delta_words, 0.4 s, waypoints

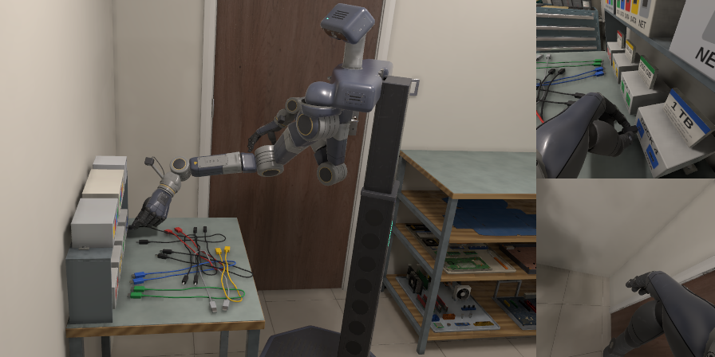R 34 700 2129, 0 100 0, -95 0 30, 96, tips 15 -12 123, 21 106 124, 4 106 125, -13 107 122, -28 104 102. L -366 792 1569, -63 76 -12, -19 0 98, 0, tips 16 -41 123, 15 -62 125, 7 -45 63, -10 -43 56, -22 -42 51. Base. Camera 834, 3 36 93, 100 -8 0

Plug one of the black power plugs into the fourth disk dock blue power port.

R right 0 tipaway 0 L left 8 down 1 away 1 tipaway 0 open 1t505471485i506532484r500501500l501501500 B500500500
